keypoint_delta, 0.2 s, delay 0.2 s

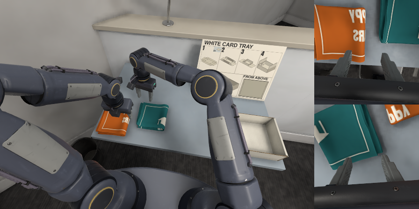R -62 589 474, 2 100 -8, -91 5 41, 55. L -151 566 349, 5 99 12, 98 -3 -18, 55. Base. Camera 694, 0 81 59, 100 0 0

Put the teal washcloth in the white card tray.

R517492493481501484505499521 L458476485494502507493497506 B500500500
